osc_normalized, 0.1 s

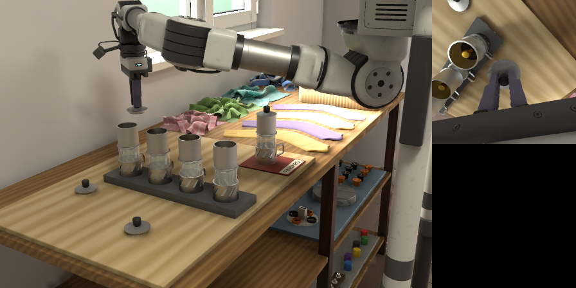R 838 10 207, 1 0 -100, 80 -60 1, 16. Base. Camera -30 996 540, 50 -80 -33, -85 -53 -2

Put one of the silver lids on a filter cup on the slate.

[-0.014, 0.143, 0.032, 0.000, 0.000, 0.000, 0.83, 0.000, 0.000, 0.000]
